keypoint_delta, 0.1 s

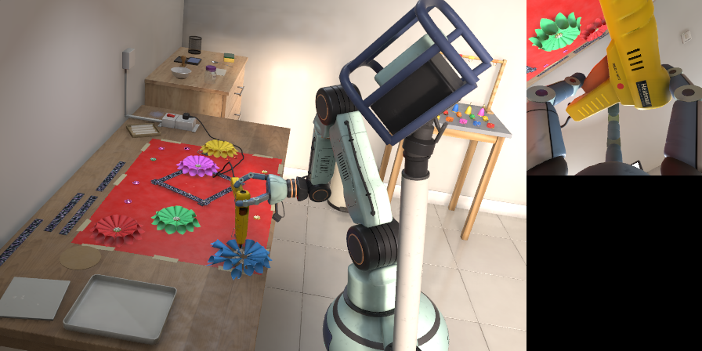R 22 784 1415, -99 13 -10, -6 -87 -49, 80, tips 0 -53 147, 64 35 147, -15 7 146. Base. Camera 1722, 6 45 89, 99 -13 0

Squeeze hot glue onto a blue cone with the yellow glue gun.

R500502500499487493501512507t500510499i493496502m505494497
